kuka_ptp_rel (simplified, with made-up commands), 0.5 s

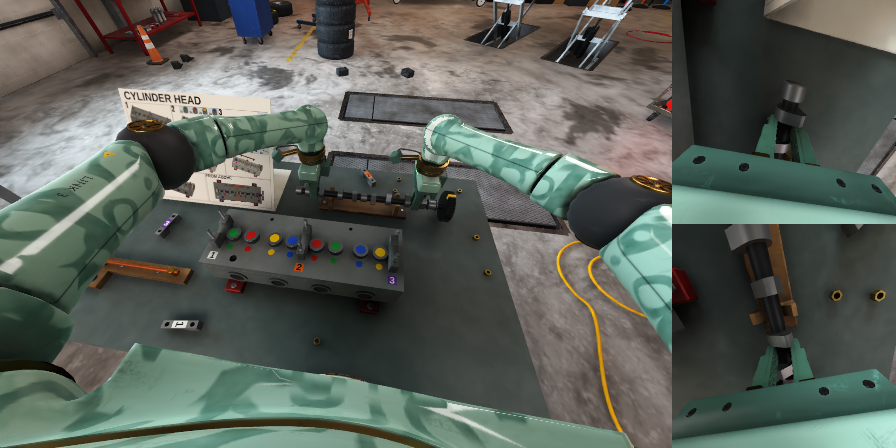R joints 83 18 -90 58 111 -96 -20, 590 -147 54, 0 0 -100, 100 0 0, 19. L joints 87 17 -97 57 115 -92 -21, 591 142 52, 0 1 -100, 100 0 0, 19. Torso joints 353. Base. Camera 134 11 530, 59 9 -80, 15 -99 0

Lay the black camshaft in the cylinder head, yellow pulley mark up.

R: PTP_REL {A1 4.98, A2 2.63, A3 -2.12, A4 7.82, A5 4.81, A6 -3.04, A7 6.29}
R: GRIP(0.0)
L: PTP_REL {A1 4.50, A2 4.51, A3 -0.05, A4 9.08, A5 3.28, A6 -3.87, A7 5.68}
L: GRIP(0.0)
